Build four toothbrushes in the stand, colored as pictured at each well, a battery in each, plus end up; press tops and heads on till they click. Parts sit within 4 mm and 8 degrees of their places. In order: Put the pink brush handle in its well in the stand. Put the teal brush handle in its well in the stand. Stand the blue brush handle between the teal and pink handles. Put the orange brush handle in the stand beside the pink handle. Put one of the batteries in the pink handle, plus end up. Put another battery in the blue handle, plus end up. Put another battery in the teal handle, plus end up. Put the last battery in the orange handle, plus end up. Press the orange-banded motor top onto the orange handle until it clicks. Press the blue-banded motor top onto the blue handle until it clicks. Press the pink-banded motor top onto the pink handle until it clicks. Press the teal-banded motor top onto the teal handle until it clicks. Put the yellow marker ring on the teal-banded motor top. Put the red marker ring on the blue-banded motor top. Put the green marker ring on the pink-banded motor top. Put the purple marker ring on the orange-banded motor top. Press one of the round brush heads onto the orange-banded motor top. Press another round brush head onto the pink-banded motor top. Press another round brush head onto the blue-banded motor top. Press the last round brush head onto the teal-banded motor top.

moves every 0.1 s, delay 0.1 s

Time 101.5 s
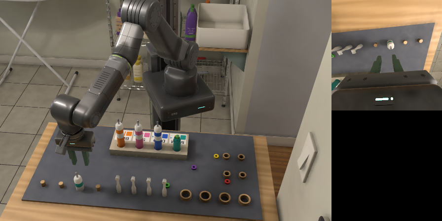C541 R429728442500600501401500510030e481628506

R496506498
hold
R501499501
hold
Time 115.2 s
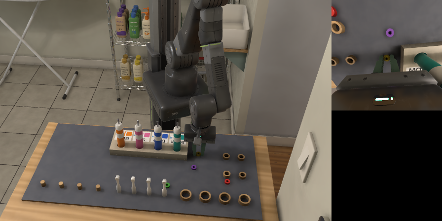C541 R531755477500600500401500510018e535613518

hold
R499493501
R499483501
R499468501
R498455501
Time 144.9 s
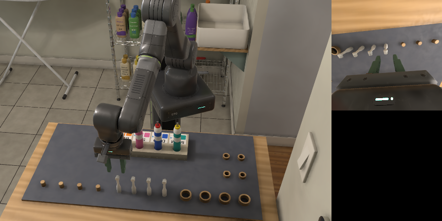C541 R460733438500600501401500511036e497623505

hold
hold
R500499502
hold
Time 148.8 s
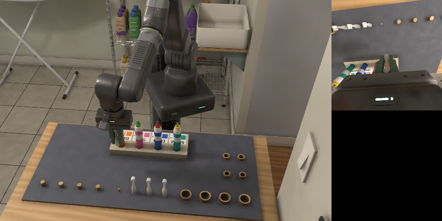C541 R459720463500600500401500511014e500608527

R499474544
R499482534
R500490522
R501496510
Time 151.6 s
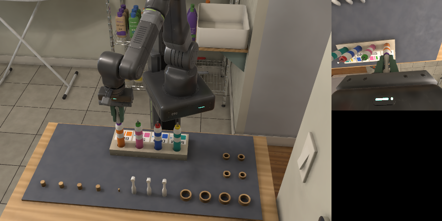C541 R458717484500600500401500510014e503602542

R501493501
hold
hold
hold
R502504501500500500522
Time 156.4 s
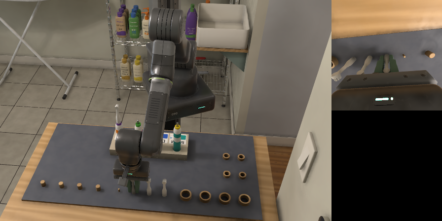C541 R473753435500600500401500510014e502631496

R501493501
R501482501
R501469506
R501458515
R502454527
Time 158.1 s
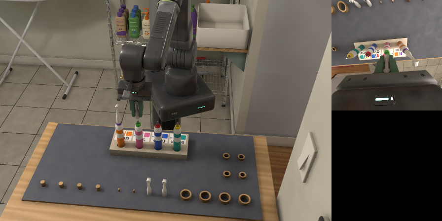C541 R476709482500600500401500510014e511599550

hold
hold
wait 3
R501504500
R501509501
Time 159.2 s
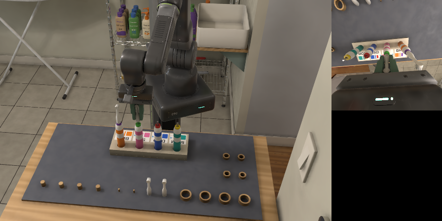C541 R476714481500600500401500510014e510600547

R500508500
R501509501
R501510501
R501512501
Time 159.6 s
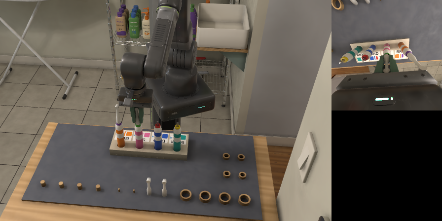C541 R476717481500600499401500510014e509600545

R501512501
R501509501
R501499501
R501491501
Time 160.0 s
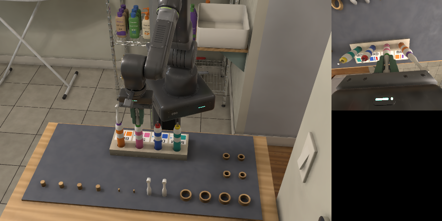C541 R476718481500600499401500510014e509600544

R501489501
hold
hold
hold
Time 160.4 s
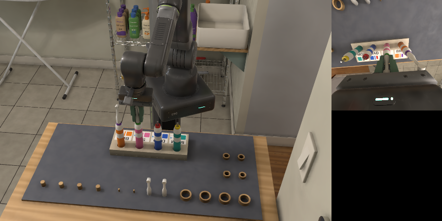C541 R476715481500600500401500510014e510600546

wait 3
R501504501500500500522
R501508501
R501507501
hold
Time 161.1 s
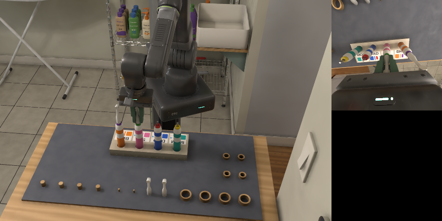C541 R476717481499600500401500510014e510600545

hold
R500500499
R500499490
R500500479
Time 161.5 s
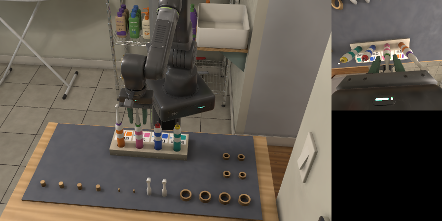C541 R476718481500600500401500510036e509600545

R502503465
R505507454
R509511450
R511515450
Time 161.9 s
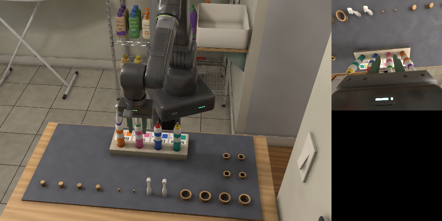C541 R477719467500600500401500510036e508604534

R513518452
R515520454
R515520457
R513519462
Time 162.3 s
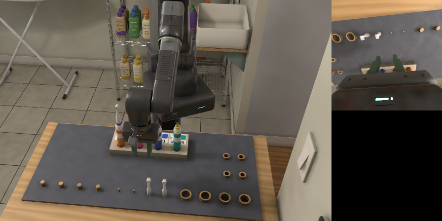C541 R483728444500600500401500510036e509616512

R509516472
R506511484
R503504493
hold
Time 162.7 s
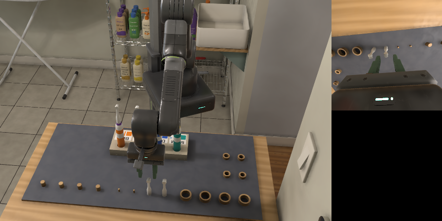C541 R486734433500600500401500510036e510622505

R501499501
hold
hold
hold
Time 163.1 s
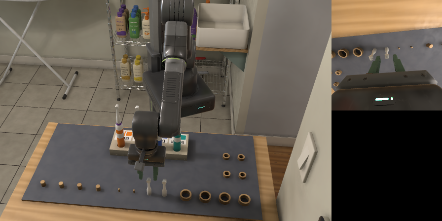C541 R486734433500600500401500510036e510622505

hold
R500498502
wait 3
R501513502
R501527502
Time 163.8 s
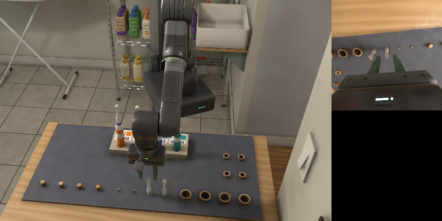C541 R486734433500600500401500510036e510621505

R501538501
R500539501
R500531502
R500519502
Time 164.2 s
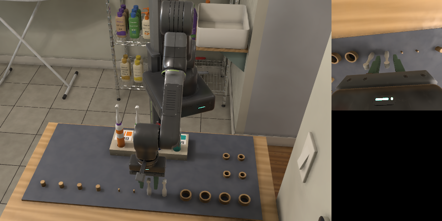C541 R486748433500600500401500510036e509628498

R501508502
hold
hold
hold
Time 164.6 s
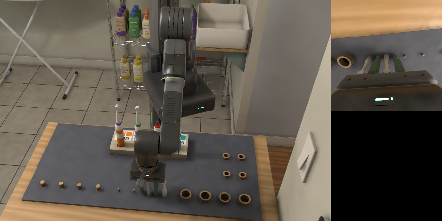C541 R486754433500600500401500510036e509630496

R500499501500500500464
hold
hold
hold
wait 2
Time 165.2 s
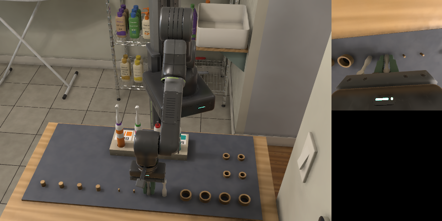C541 R486754433500600500401500510014e509630496

R501493501
R501482501
R501468506
R502457515
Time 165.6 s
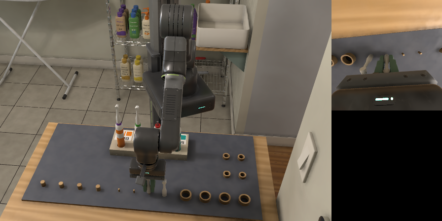C541 R486749433500600500401500510014e509629497

R504454526
R506457535
R508461542
R508464546
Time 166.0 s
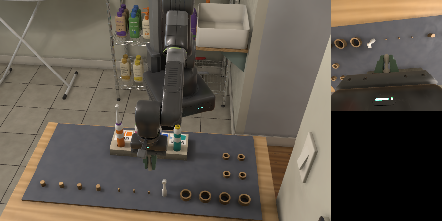C541 R488729447500600499401500510014e511613517

R508467548
R508469548
R507471547
R507473546
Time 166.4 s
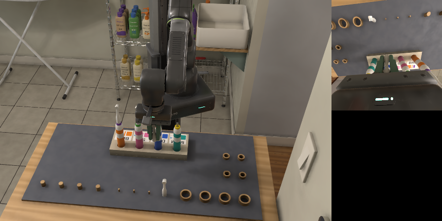C541 R491717465500600499401500510014e513604533

R506478538
R505486527
R503493516
hold
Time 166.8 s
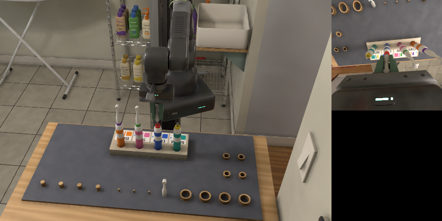C541 R493709479500600499401500510014e515599551

hold
hold
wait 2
R500500500
hold
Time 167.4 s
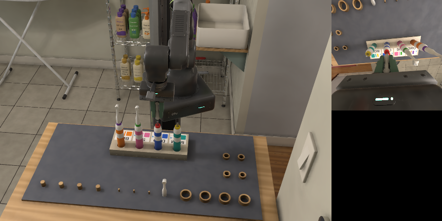C541 R493709480500600500401500510014e515598553

hold
hold
R500504501
R500509501
R501513501
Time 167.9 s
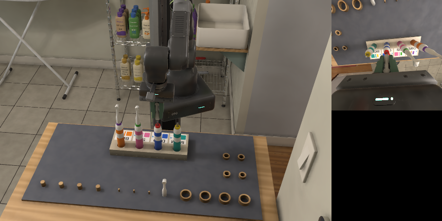C541 R493710480500600500401500510014e515598552

R501515501
R500513501
R500509500
R500508501
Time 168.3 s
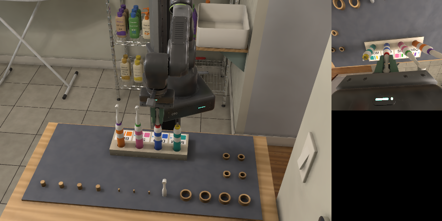C541 R493716480500600500401500510014e515599549

R501509501
R501510501
R501512501
R500512501
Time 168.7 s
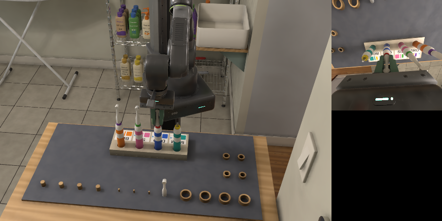C541 R493717480500600499401500510014e515599547

R500508501
R500499501
R501490501
R501489500
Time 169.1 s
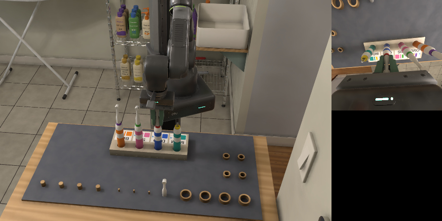C541 R493718480500600500401500510014e515600547

R501493501
R500498501
hold
hold
hold
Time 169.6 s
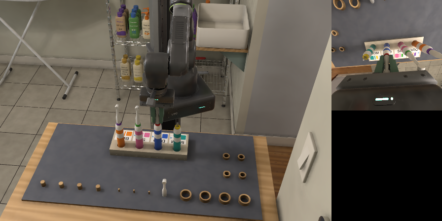C541 R493715480500600500401500510014e515599549

R501505501500500500522
R501509501
R500507501
R500502501
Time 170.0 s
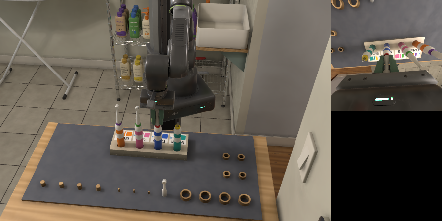C541 R493718480500600500401500510014e515599548

hold
R501500499
R500500490
R499499479
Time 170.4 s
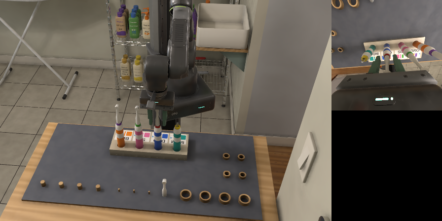C541 R493718478500600500401500510036e515600546

R500502466
R502507455
R505512450
R506515450
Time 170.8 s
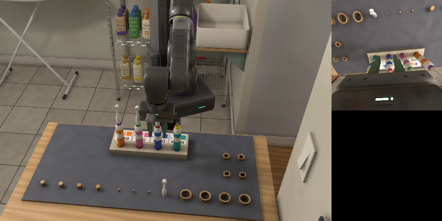C541 R493720463500600500401500510036e514603535

R508518452
R509520454
R509520457
R508519462
